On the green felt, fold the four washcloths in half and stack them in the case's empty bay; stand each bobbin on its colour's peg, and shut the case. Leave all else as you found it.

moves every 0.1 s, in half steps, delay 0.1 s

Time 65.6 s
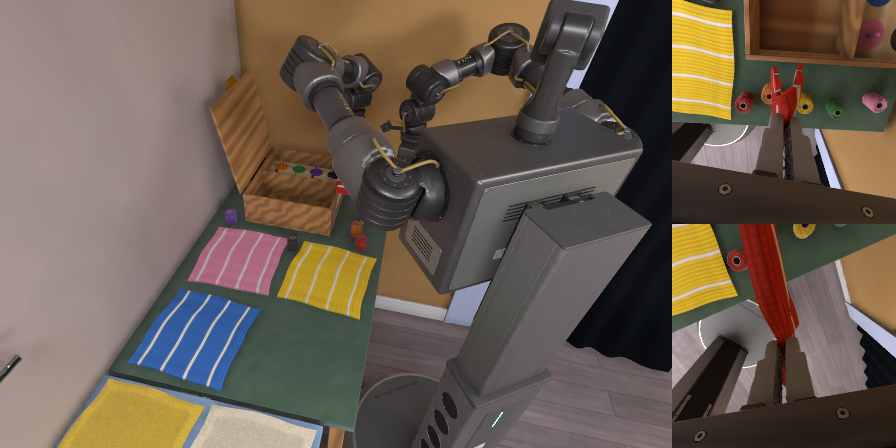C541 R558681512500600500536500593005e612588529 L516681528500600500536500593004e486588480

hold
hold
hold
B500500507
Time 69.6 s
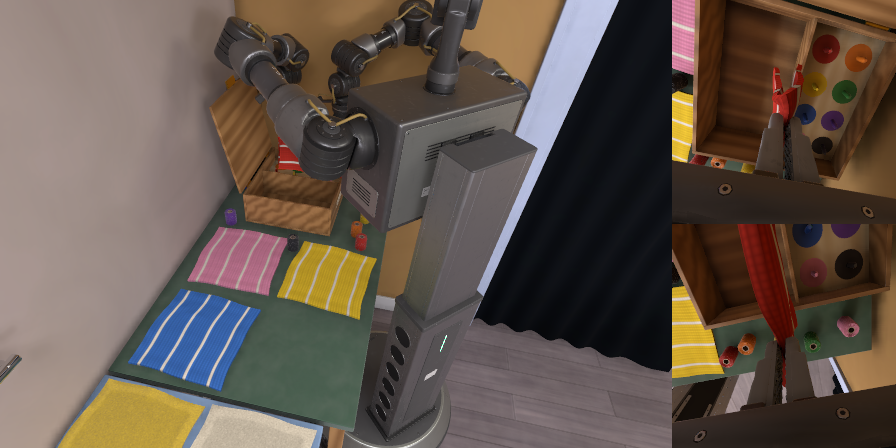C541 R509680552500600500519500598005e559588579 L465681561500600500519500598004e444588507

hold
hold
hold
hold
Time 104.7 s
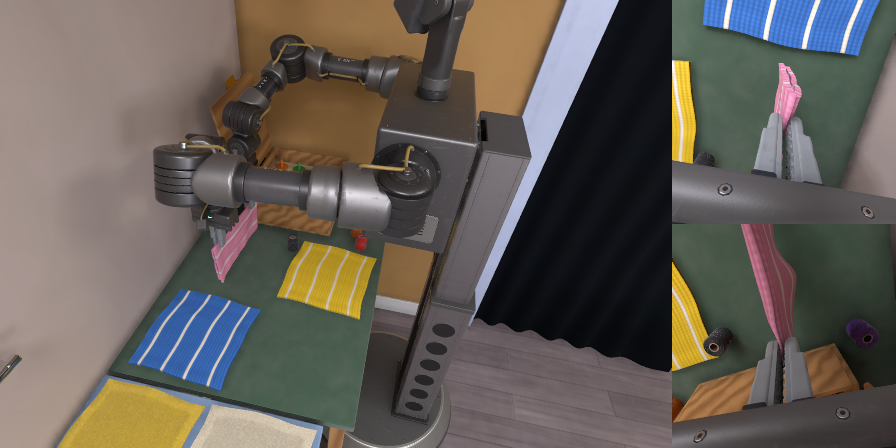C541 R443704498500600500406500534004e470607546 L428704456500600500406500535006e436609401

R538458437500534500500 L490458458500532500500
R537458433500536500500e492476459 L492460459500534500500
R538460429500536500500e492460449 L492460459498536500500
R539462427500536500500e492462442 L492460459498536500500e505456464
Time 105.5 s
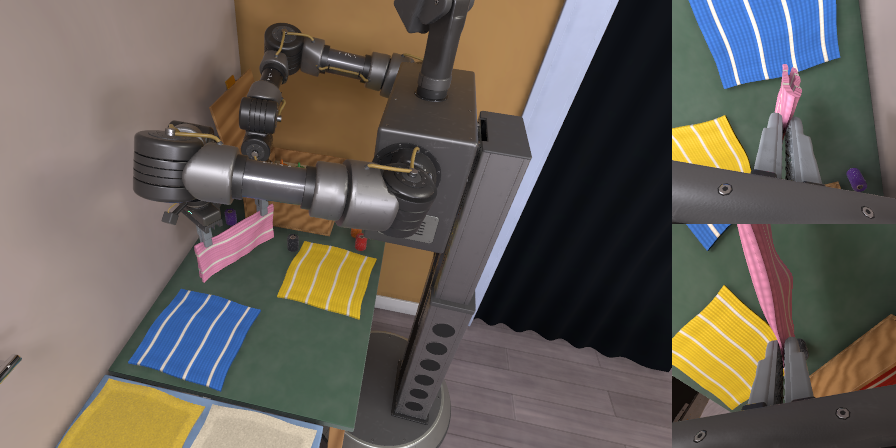C541 R457690472499600500431499572004e467595526 L425690441500600500431500573006e437595387

R525474442498528500500 L496472474500526500500
R520476451500522500500 L499478479498522500500
R515482463500518498500 L500482484498518500500
R510488478500512500500 L500490492
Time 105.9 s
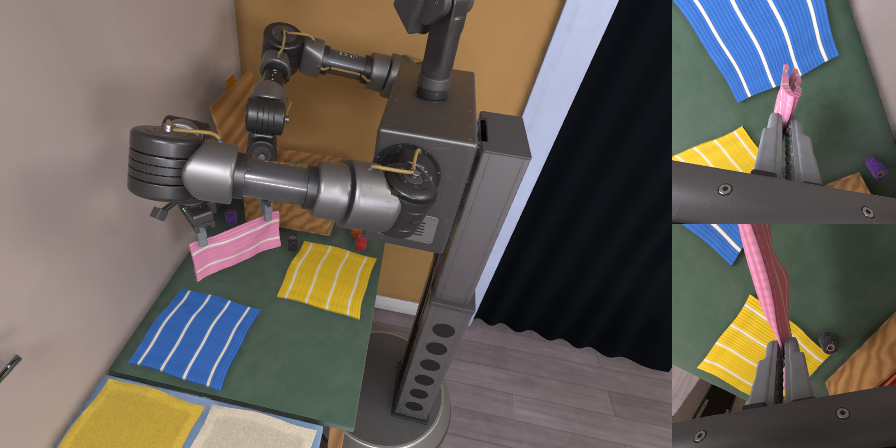C541 R461685462500600500443500582004e468593518 L424685436500600499444500583006e438591383

L499494498500504500500
hold
hold
hold
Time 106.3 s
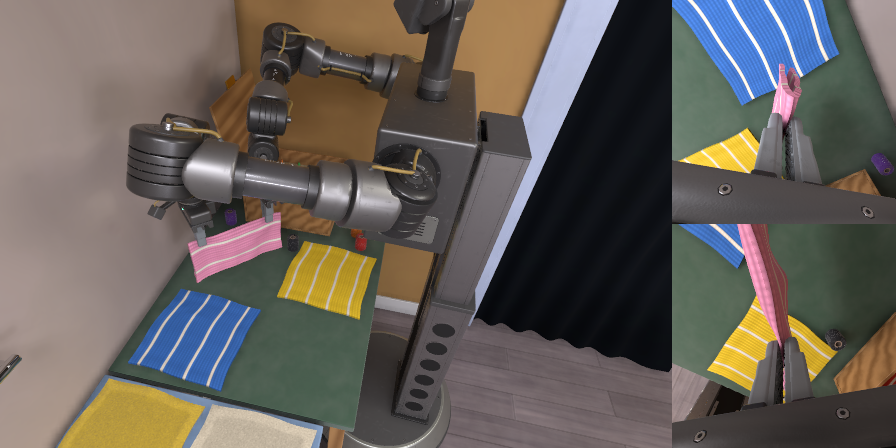C541 R462684461500600500445500583004e468593517 L424684436500600500445500584005e439591382

hold
R500500498 B500500495
B500500485
B500500472
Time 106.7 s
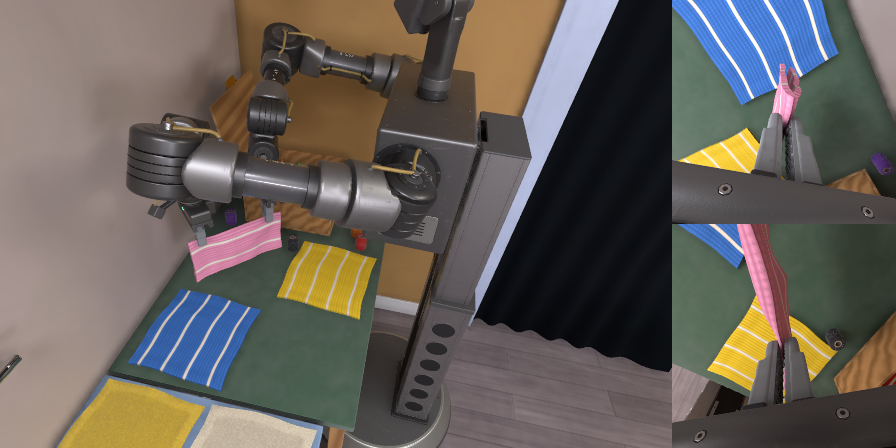C541 R462684462500600500446500584004e469593518 L424684438500600500446500584005e438591384

R501500504 L501500504 B500500459
R502500507 B500500448
B500500439
L501500504 B500500432
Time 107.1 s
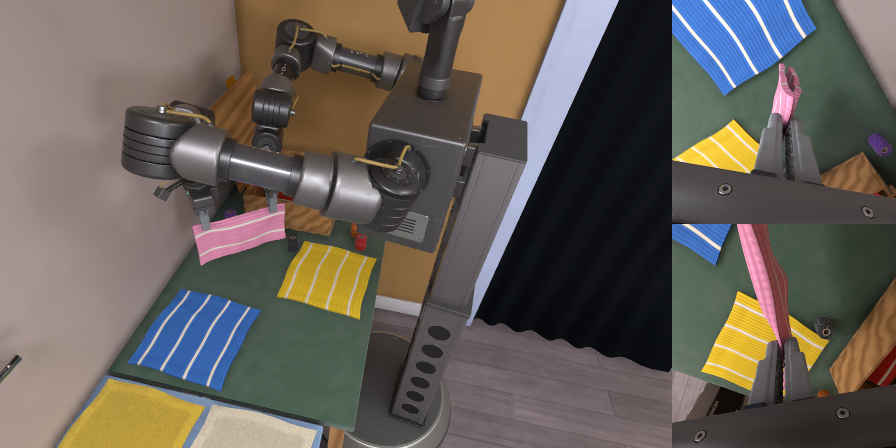C541 R464685476500600500458500591004e479593531 L423685457500600500458500591005e429591402

B500500426
B500500421
R501500502500502500500 L502498500 B500500417
B500500417
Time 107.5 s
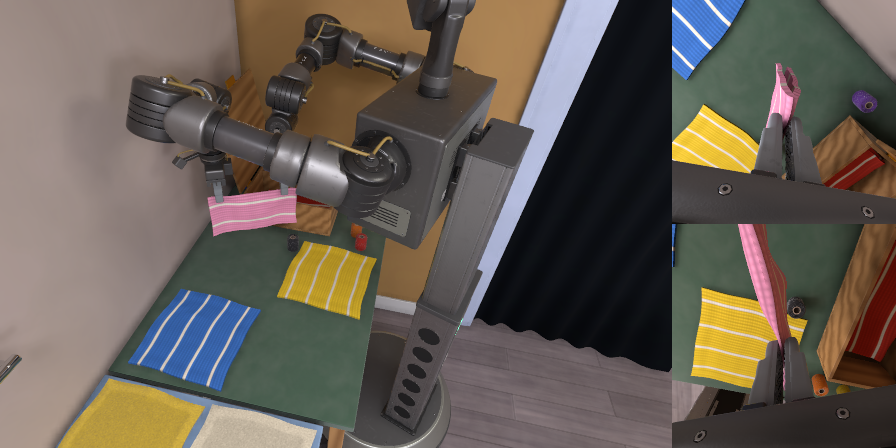C541 R472685497500600500479500598004e498593548 L428685488500600500479500598005e422591433

B500500419
B500500420
B500500426
B500500432
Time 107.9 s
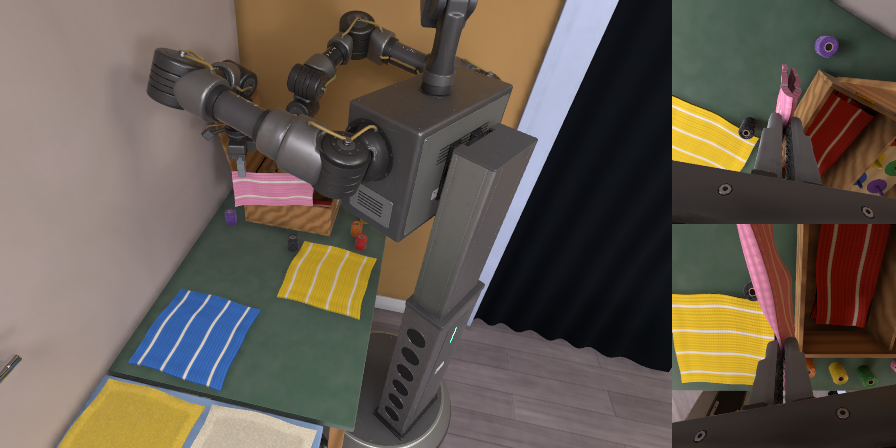C541 R485685517500600500502500600004e521593560 L440684518500600499502501600005e421591465

B500500441
R499498498 L499500498 B500500450
B500500460
B500500473
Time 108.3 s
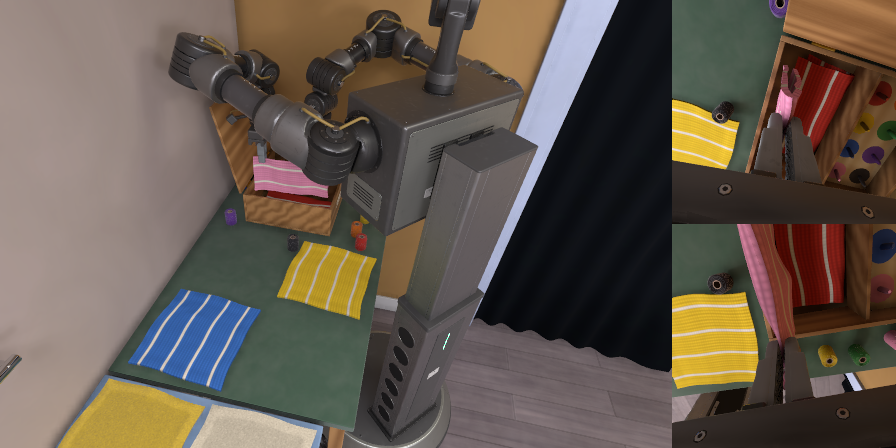C541 R495684528500600500517500599004e538593565 L451684535500600499517501599005e425591486

R499500498 B500500486
R497500497 L497500495
hold
hold
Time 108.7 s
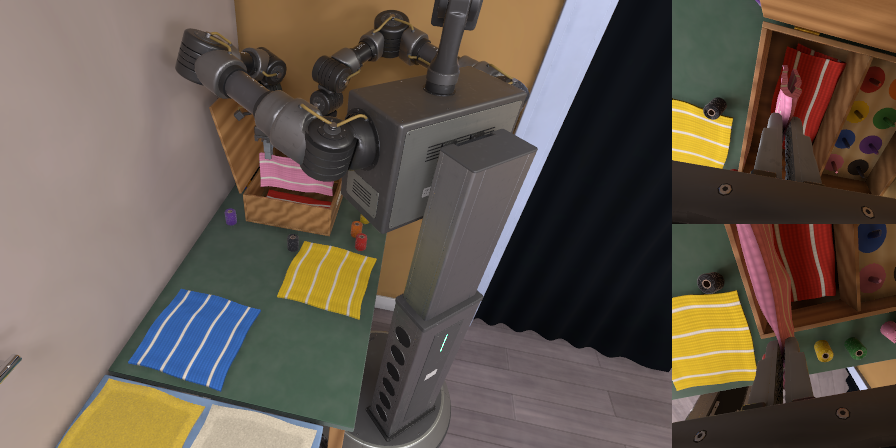C541 R497684529500600500520500598004e541593565 L453685538500600500519501598005e425591489

R500500500500500500500
R502500500
hold
hold
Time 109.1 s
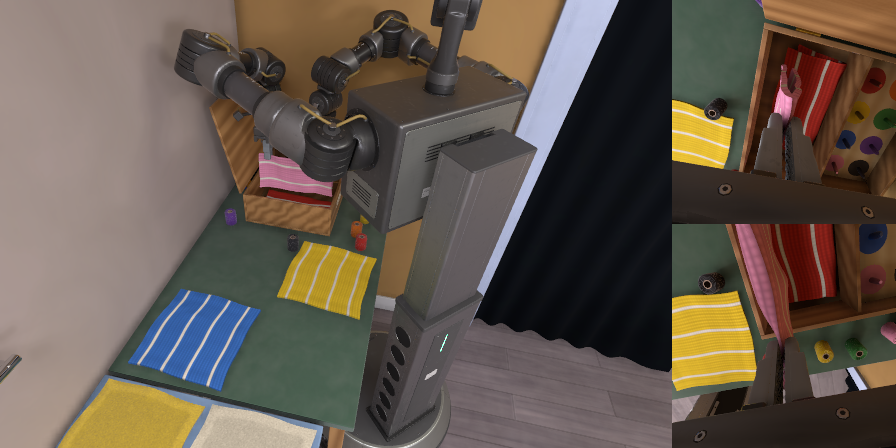C541 R497685529500600500519500598004e540593565 L452685537500600500519500598005e425591489

hold
hold
hold
hold
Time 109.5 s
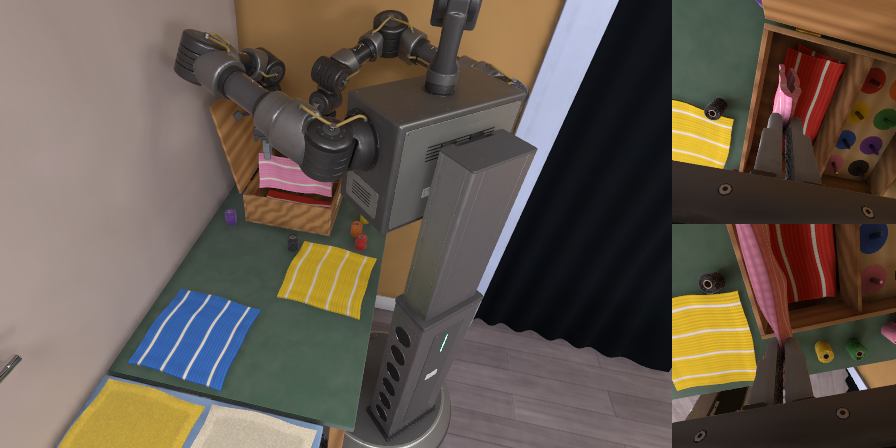C541 R496685529500600500519500598004e540593565 L452685537500600500519500598005e425591489

hold
hold
hold
hold
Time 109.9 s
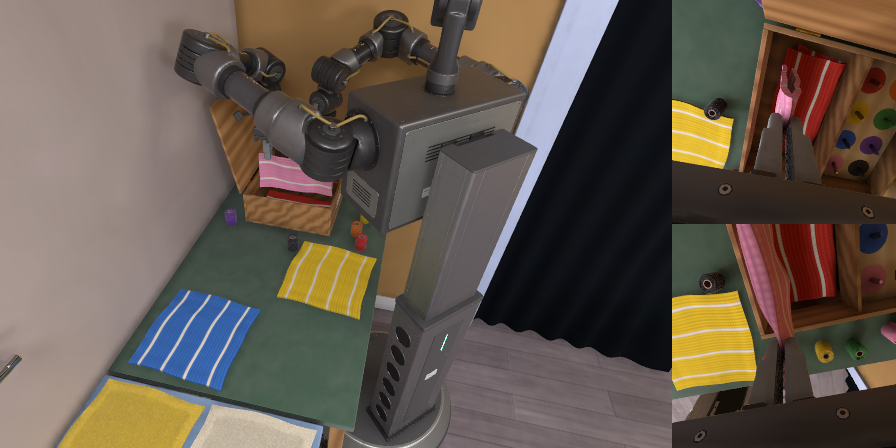C541 R496685529500600500519500598004e540593565 L452685537500600500519500598005e425591489

hold
hold
hold
hold
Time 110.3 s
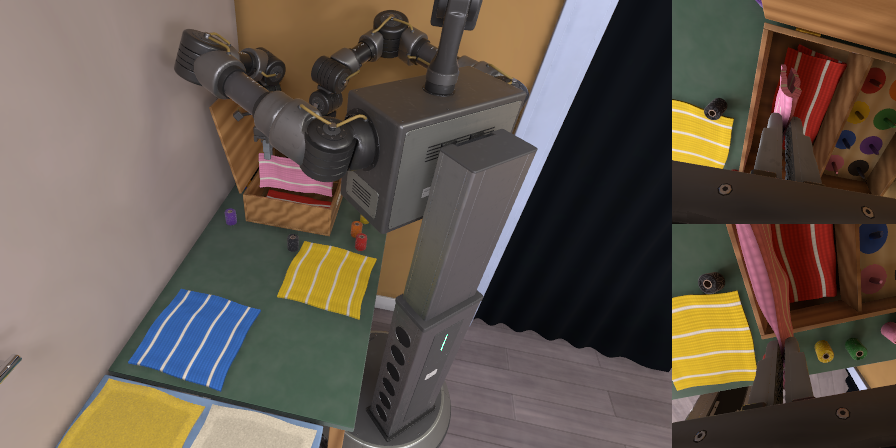C541 R496685529500600500519500598004e540593565 L452685537500600500519500598005e425591489

hold
R494504499 L494504499
R486510497 L488510499
R481516495 L480516497500502498500
R479518495 L478518497
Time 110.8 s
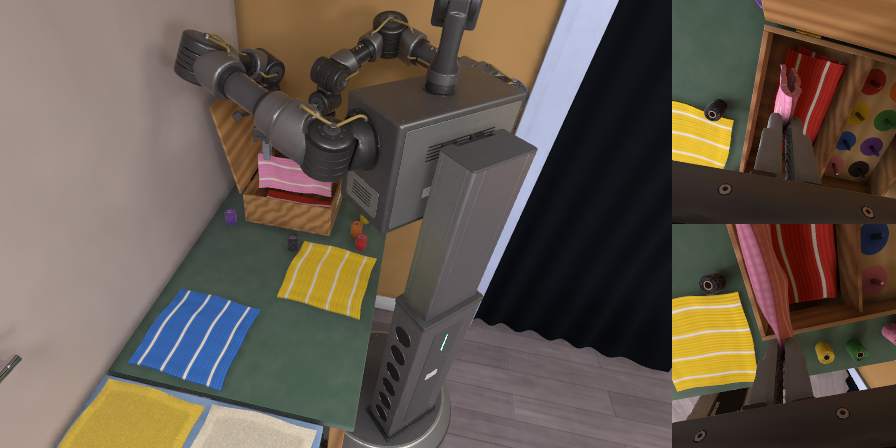C541 R495686529500600500519500598004e539595564 L451686537500600500519500598005e424592488

R481520495500502500500 L481520495
R485524494 L484524496
R492532492 L491532494
R496540491 L496540493
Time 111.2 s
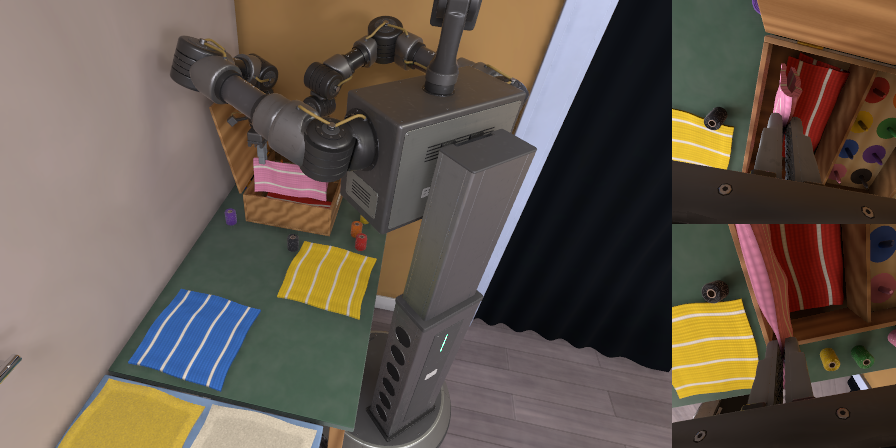C541 R491690527500600500520500598004e536599562 L447690536501600500520500598005e423595487

R498550491 L500550492
R498558491 L498558491
R498560491 L498560491
R500556492 L498556491
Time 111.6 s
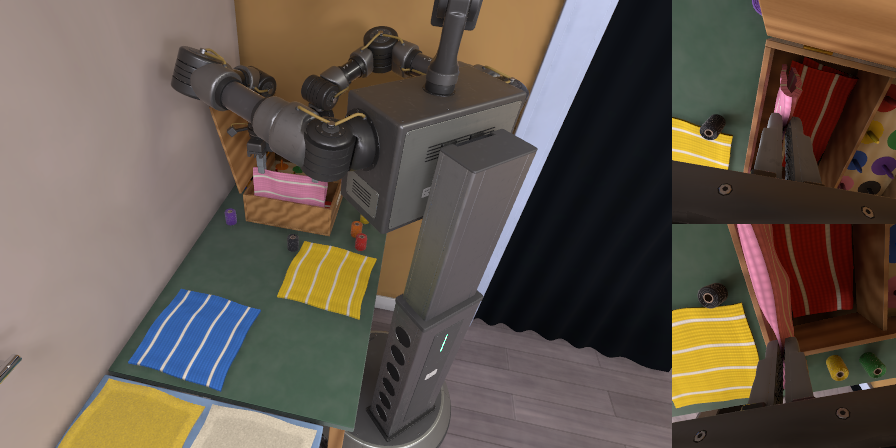C541 R491698526500600500520500598004e534604561 L447698535501600500520500598005e422600487

R500548492 L498548491
R500542492e492526490 L500544490
R498538491 L500538492
R498536491 L500536492
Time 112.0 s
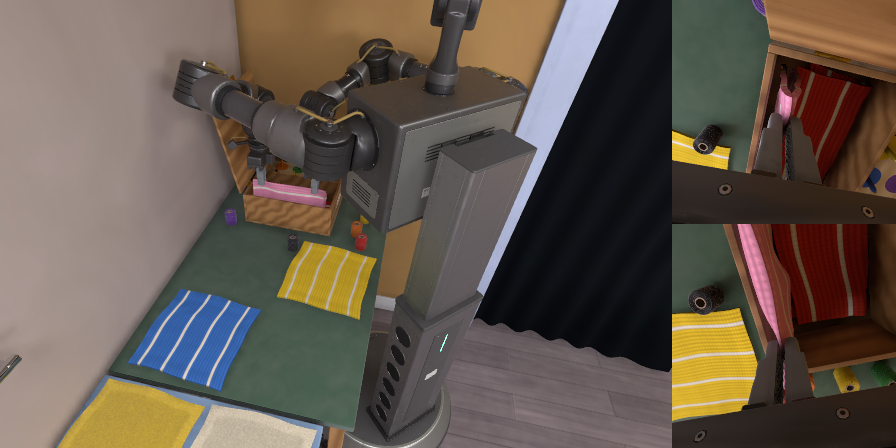C541 R491709524500600500520500598004e532612558 L447709533501600500520500598005e421608488

R498534493 L498532493
R500528498e499534498 L499528496
R501522502e503534503 L501522502
R504518509e508530508 L503520511
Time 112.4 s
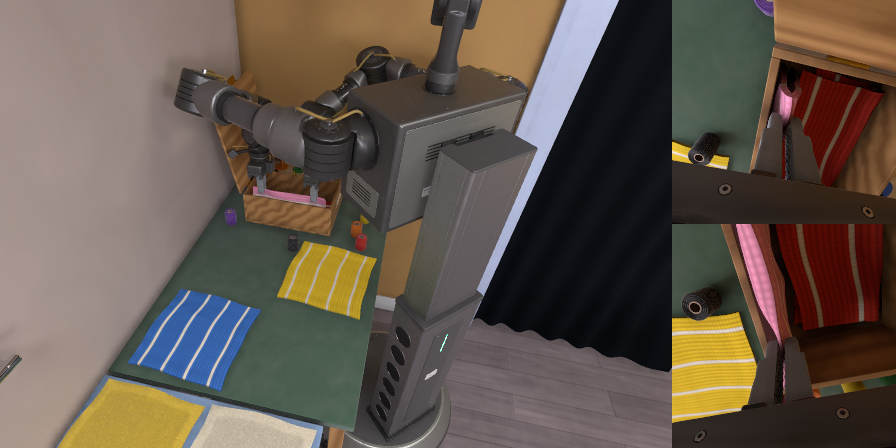C541 R490715523500600500520500598004e532617557 L446715532501600500520500598005e421611488

R505516520 L505516520
R506518524 L506516524
R506520526 L506518526
R505522528 L506522526
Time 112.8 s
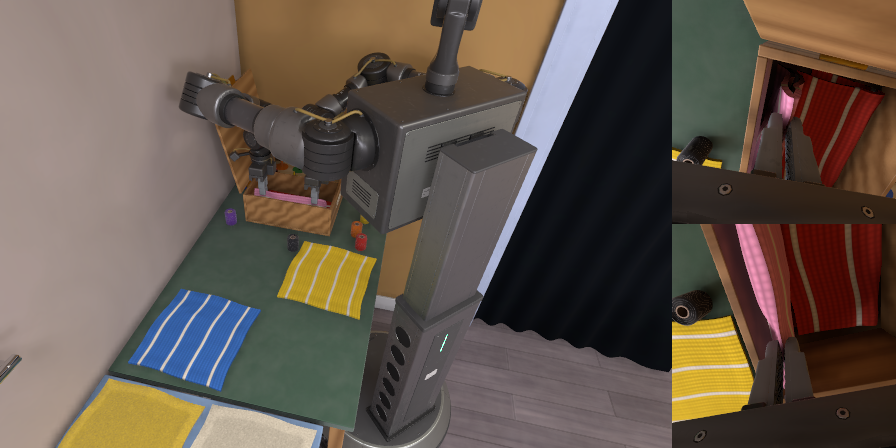C541 R491719527500600500520500598004e534622560 L447719536500600500520500598005e424615492

R505522528 L505524528
R507524531 L507524531
R507526531 L506524532
R508526533 L507526531
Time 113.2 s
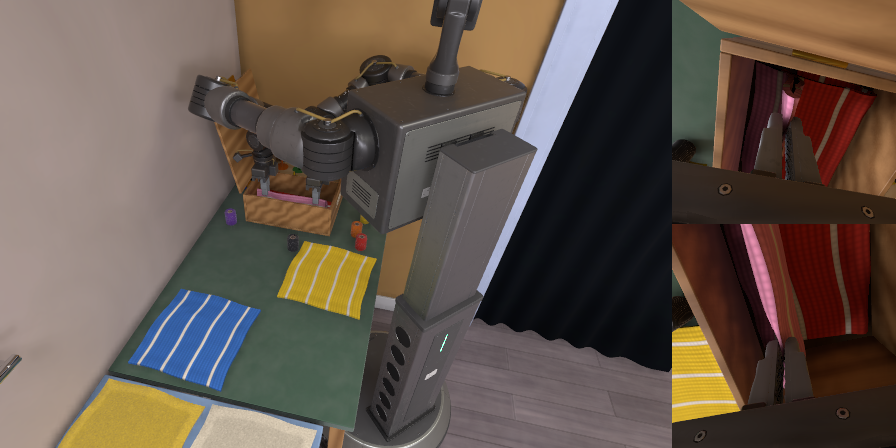C541 R492723532500600500520500598004e537625562 L448723541501600500520500598005e429619496

R507524531 L507526531502500500500
R507524531502500500500 L506524532
R506524532504500499500 L506524532504500501500
R508524533 L506522532504502501500
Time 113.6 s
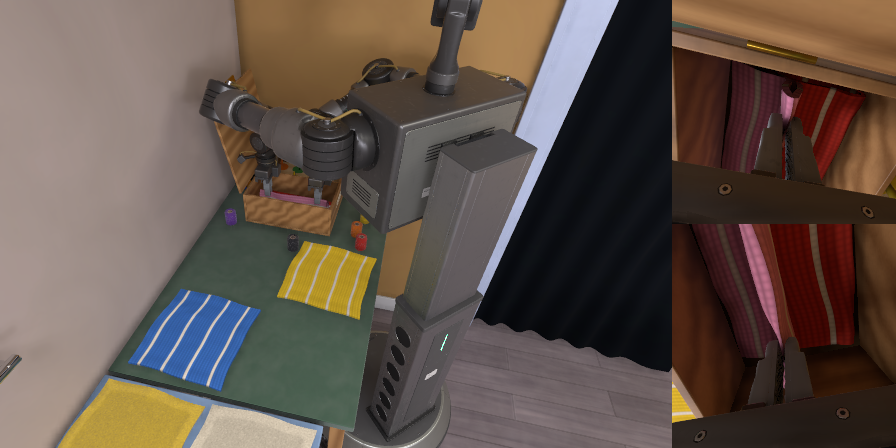C541 R494728538500600501520499598004e539628564 L449728547501600500520500598005e434623501

R506520532504502499500 L507520531504500499500
R507518529504502499500 L507518529504500499500
R506516526504500499500 L505514528506500500500
R506514524504500499500 L506514524
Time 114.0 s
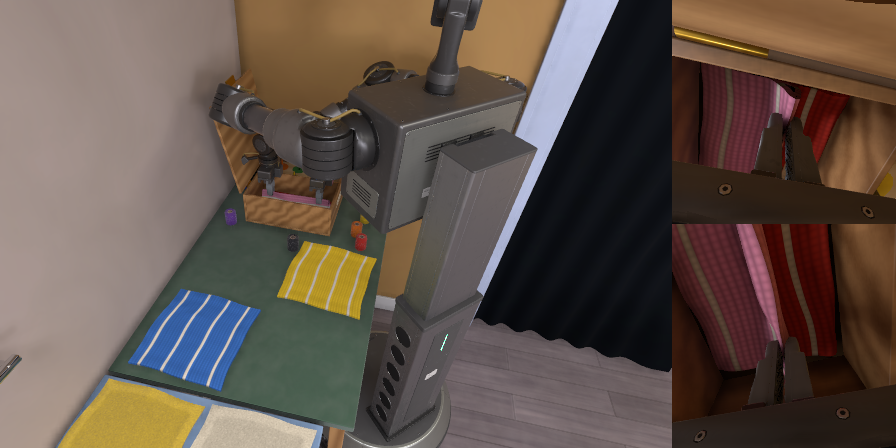C541 R495732544501600503520497598004e540630565 L451732553501600503520497598005e437627503

R504512524504500499500e509514504 L504512524504500499500
R505510522504500499500e509518504 L505512522504500499500
R505508520504500499500 L503508519
R504506516 L504506516504500501500
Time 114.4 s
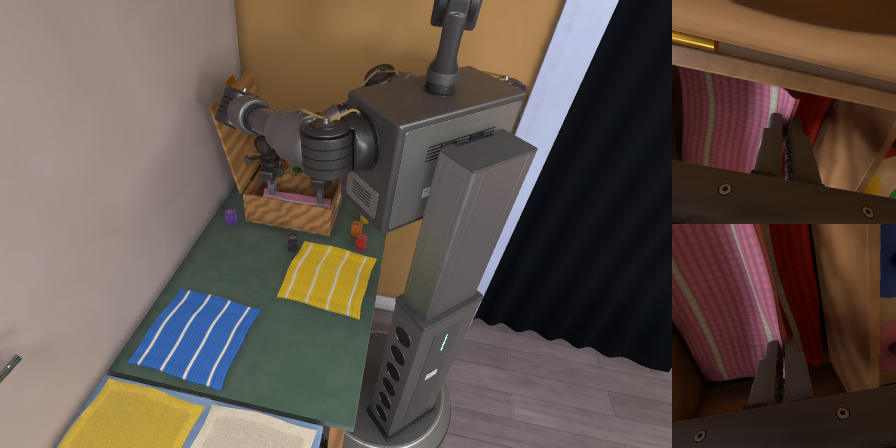C541 R496735549501600506520494598004e541632566 L452735558501600506520494598005e440629505

R502504509 L502502509
hold
R500500500 L500500500
hold
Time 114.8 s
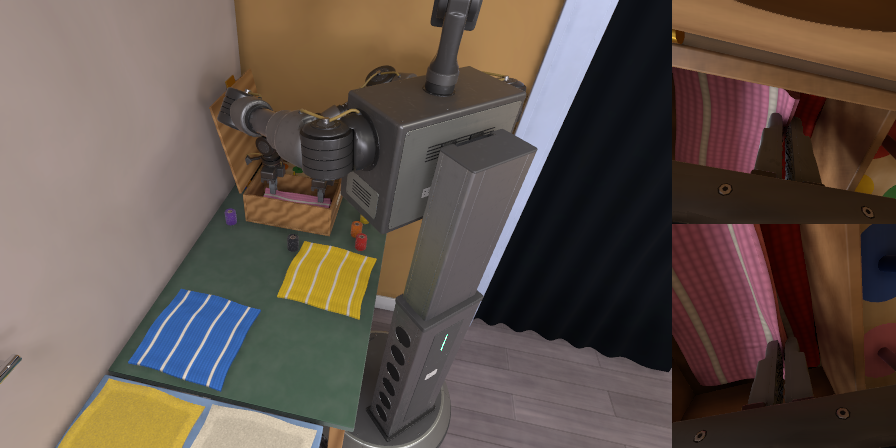C541 R496735550501600507520493598004e542633566 L452735559501600507520493598005e441630506

hold
R501502504502500499500 L501502504500500498500
R502506507 L502506509502500499500
R502506509504502499500 L502506509
R502506509 L502506507
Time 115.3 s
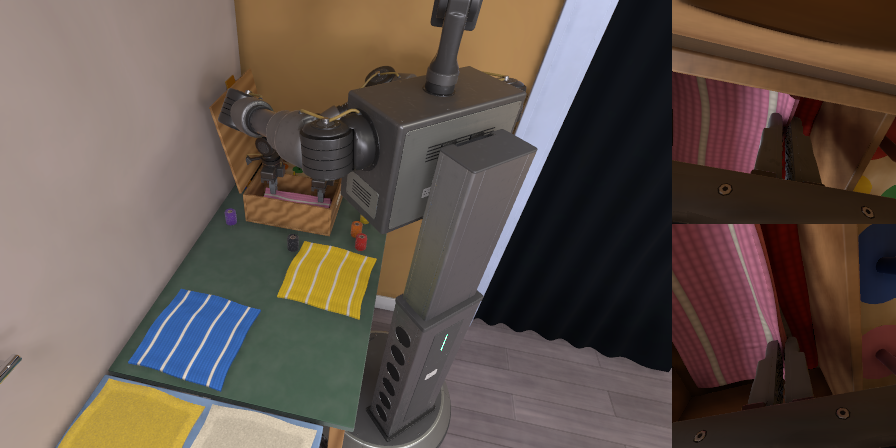C541 R496736551502600508520492598004e541633565 L452736561502600508520492598005e441630506

hold
L501502502
L500500502502500500500
hold
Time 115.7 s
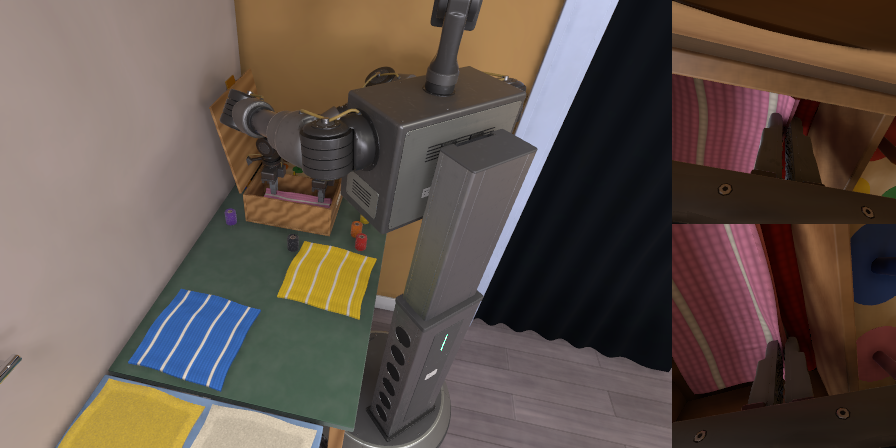C541 R496737552502600508520491598004e541633565 L452737561502600508520492598005e442631506

hold
hold
R500500500500500500510 L500498500500500500503
R500500500500500500504
R500500500500500500508 L500498500500500500507
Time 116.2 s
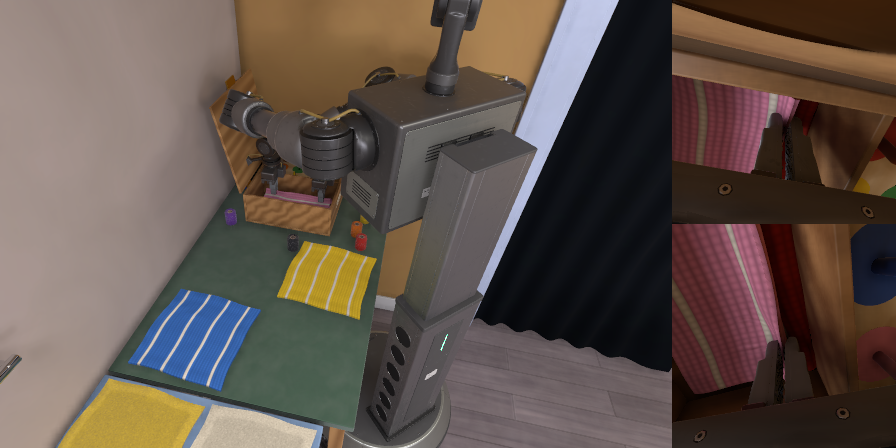C541 R496737552502600508520491598010e541633565 L452737561502600509520491598007e442631506

hold
hold
hold
hold
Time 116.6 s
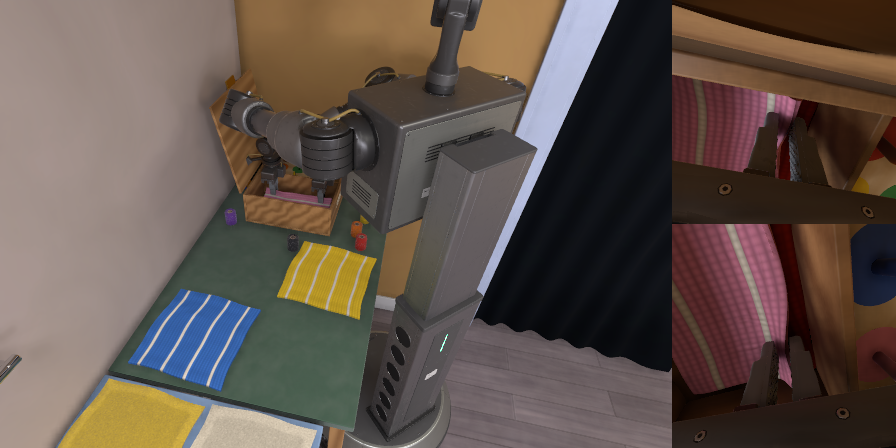C541 R496737552502600508520491598012e541633565 L452737561502600509520491598012e442631506

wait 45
R500498500500500500506 L500500500500500500506
hold
hold
hold
R500496498 L500494498
R500488498 L500488498498500500500
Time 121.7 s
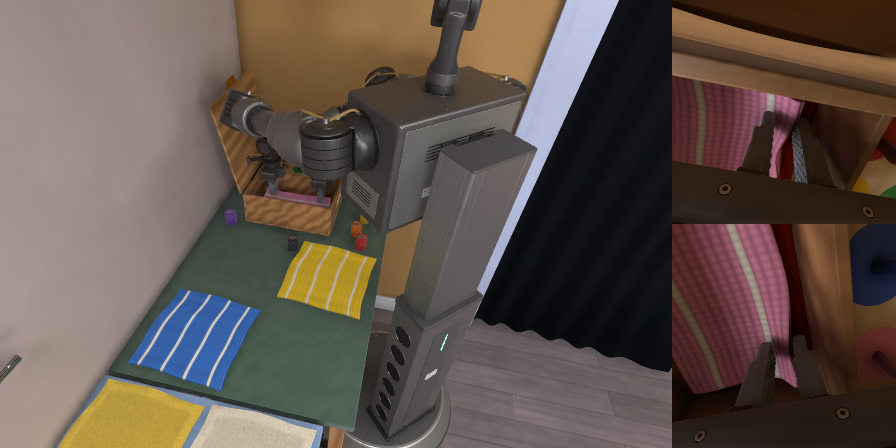C541 R496737552502600508520491598018e541633565 L452737561502600509520491598018e442631506

R500476498498500501503 L500476498498500500503
R500466498 L501468496496500501500
R501460496496500501500 L501458496496500501500
R499456496494498500500 L500454498496500501500
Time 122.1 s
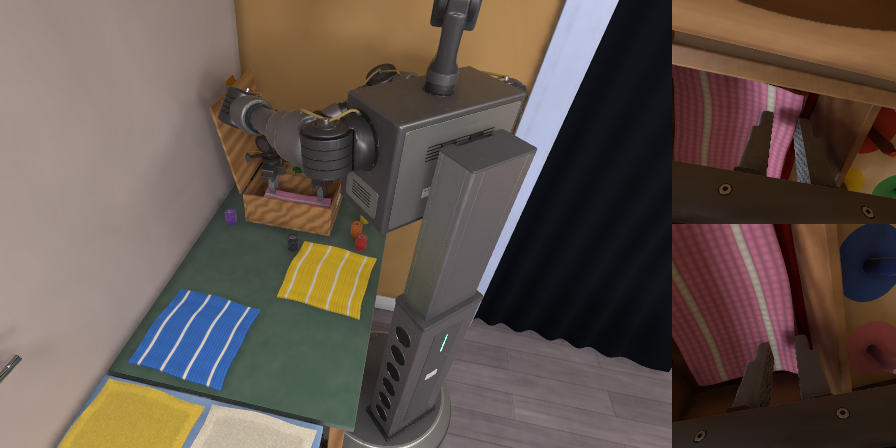C541 R496733552502600507520492598021e542631567 L452733561502600507520492598021e441628506

R499458496494500500504 L499456496496500501504
R501462496496500501500 L499464496496500501500
R501474496 L499476496
R500488498 L499486498
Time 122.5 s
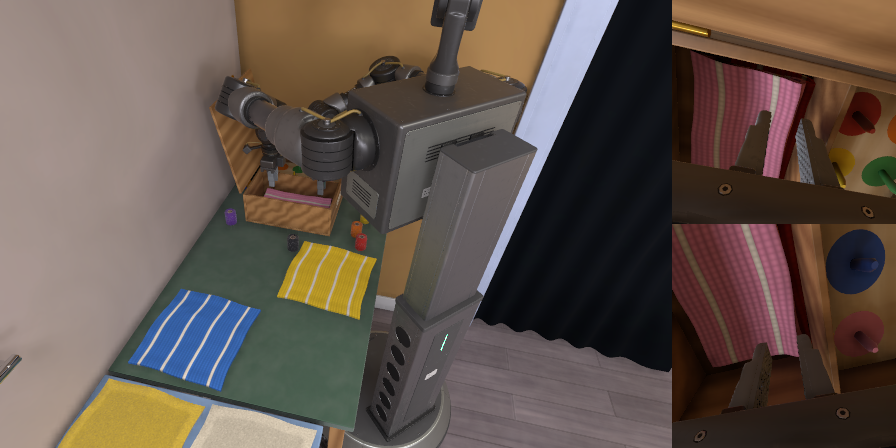C541 R496724551501600504520496598025e544625570 L452724560501600504520496598025e440621506

hold
L500500500
hold
R500496500500500500503 L502498500498500500503
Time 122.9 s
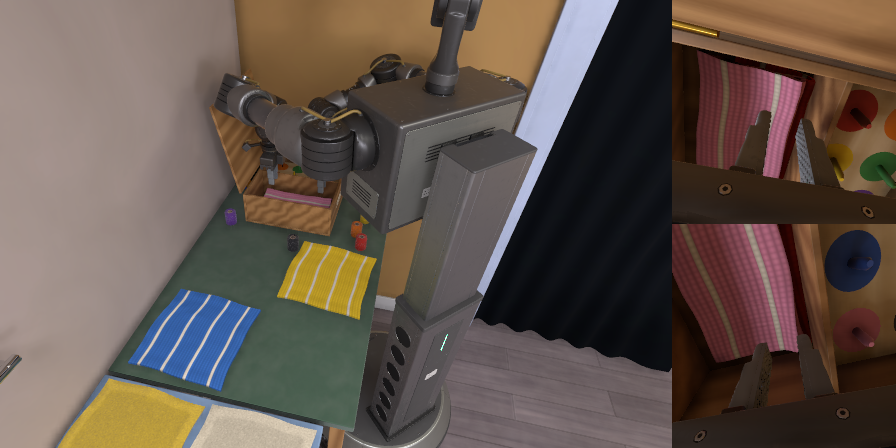C541 R496723551501600504520496598025e544625570 L452723560501600504520496598025e440621506

R503484497498498500500 L503484495
R504468491496498501505e506474510 L505470489498498501505
R509456488496498501500 L506456483498498501500
R510450484496498501500 L507450479496496501503
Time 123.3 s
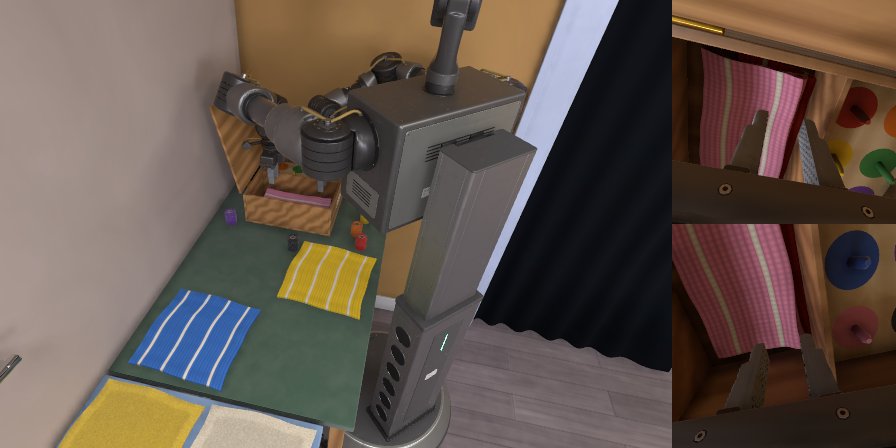C541 R496719550500600502519498598030e545621572 L452720559501600503519497598030e438617506

R511452482498496500500 L510452478496496501500
R511460480498494500505 L510460476496494501500
R515474481498492500500 L514474468498494500500
R520484478498490500500 L518482461498490500504
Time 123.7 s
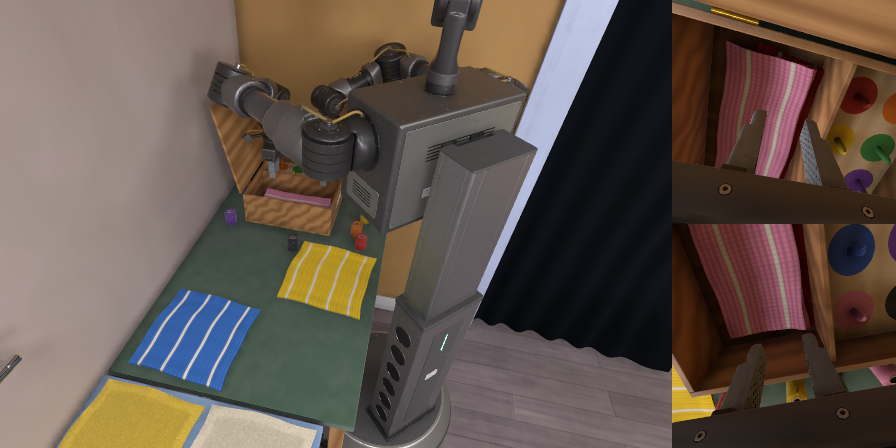C541 R499711547500600501516499599035e546616573 L454711554500600500516500599033e435611503

R527490476500486500500 L524488452500486500500
R531490473500482500504 L528490445500482500500
R538492472500480500500 L534492438500480500500
R538492470500478500500e507488506 L539492433500476500504
